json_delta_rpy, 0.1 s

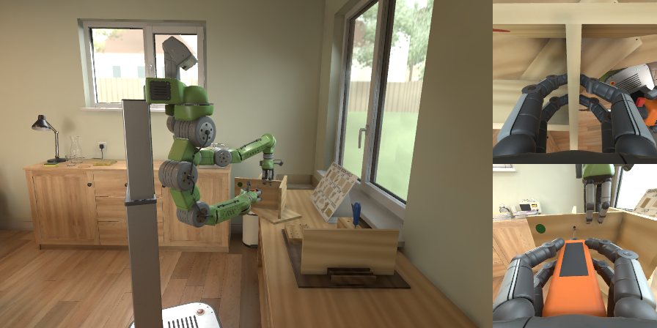R 453 167 888, 55 83 -7, 83 -55 -2, 29, tips 19 -22 145, 18 23 144, -18 26 146, -18 -25 146. L 591 267 907, 3 1 -100, -58 -82 -3, 7, tips 18 10 144, 18 -13 146, -18 -12 145, -18 11 144. Base. Camera -108 -1220 1362, 34 92 -20, 94 -35 1

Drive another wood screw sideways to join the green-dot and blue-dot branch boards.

{"right": {"position": {"x": 0.4, "y": 1.5, "z": 0.7}, "grip": 0.11}, "left": {"position": {"x": -0.2, "y": -0.1, "z": -1.4}, "grip": 0.00}}
